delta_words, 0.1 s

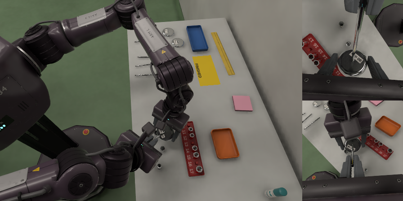R -2 572 193, 38 76 52, 79 3 -61, 5. L 44 665 257, -14 97 -21, -82 1 58, 69. Camera 1623, -1 86 51, 100 1 0

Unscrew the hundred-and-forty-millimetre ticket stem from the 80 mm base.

R near 1 tipnear 10 ccw 20 tipright 14 close 5 L right 0 tipaway 0 close 10
